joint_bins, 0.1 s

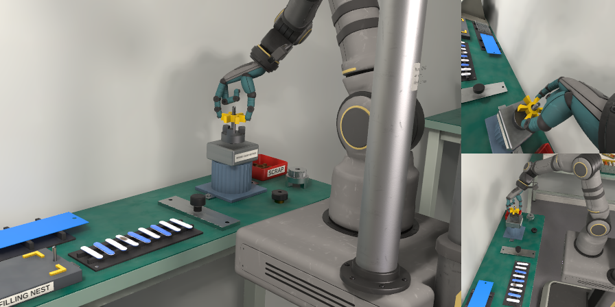R joints 3 20 -29 103 55 64 -87, 469 -81 969, -12 18 -98, 83 55 0, 31, tips 13 8 105, 13 67 105, 6 37 53. Torso joints 520. Base. Camera -483 821 1264, 70 -66 -28, -68 -73 3

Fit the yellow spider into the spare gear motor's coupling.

128 129 128 129 129 127 127 50 128 128 128 128 128 128 128 128 128 128 128 128 128
